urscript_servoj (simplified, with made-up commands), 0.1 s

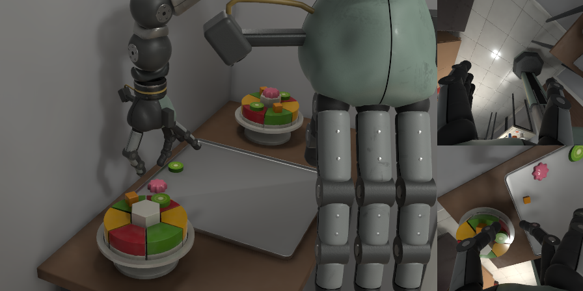R joints 89 40 -117 76 -63 5 -96, 587 -333 143, 0 -1 -100, -73 -68 1, 32, tips 0 -26 145, 23 102 130, 0 24 147, -23 102 130. L joints -10 137 23 117 -71 43 -132, 430 358 515, 0 0 -100, 0 -100 0, 126, tips 0 76 145, 23 -74 147, 0 -74 147, -23 -74 147. Torso joints 863. Base. Camera 542 699 741, -7 -88 -47, -100 6 4
right: servoj([1.5577, 0.7035, -2.0503, 1.3236, -1.0969, 0.0958, -1.6724])
right: rq_move(190)
right: set_thumb([0.000, -0.026, 0.145])
right: set_index([0.023, 0.102, 0.130])
right: set_middle([0.000, 0.024, 0.147])
right: set_ring([-0.023, 0.102, 0.130])
left: servoj([-0.1810, 2.3856, 0.4019, 2.0350, -1.2438, 0.7526, -2.2989])
left: rq_move(0)
left: set_thumb([0.000, 0.076, 0.145])
left: set_index([0.023, -0.074, 0.147])
left: set_middle([0.000, -0.074, 0.147])
left: set_ring([-0.023, -0.074, 0.147])
set_torso([0.863])
set_base([0.000, 0.000, 0.0000])

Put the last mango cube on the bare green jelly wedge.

right: servoj([1.5313, 0.7757, -2.1003, 1.3382, -1.0211, 0.0889, -1.8615])
right: rq_move(189)
right: set_index([0.023, 0.102, 0.129])
right: set_ring([-0.023, 0.102, 0.129])
left: servoj([-0.1842, 2.3872, 0.4016, 2.0316, -1.2428, 0.7523, -2.3004])
set_base([0.000, 0.000, -0.0001])
